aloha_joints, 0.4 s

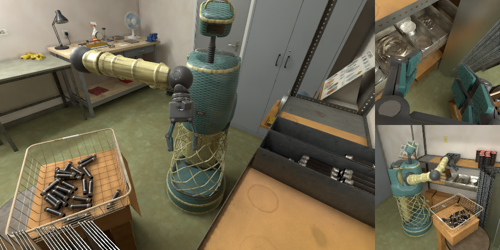R joints 118 36 87 118 79 72 76, 705 29 1173, 61 24 -75, 25 -96 -11, 66. Torso joints 572. Base. Camera 1150 143 1587, -79 -18 -58, -26 96 6
[2.055, 0.626, 1.513, 2.062, 1.379, 1.254, 1.319, 0.59, 0.572, 0.000, 0.000, 0.000]

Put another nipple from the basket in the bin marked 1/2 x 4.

[2.013, 0.764, 1.458, 2.130, 1.288, 1.276, 1.542, 0.59, 0.572, 0.000, 0.000, 0.000]
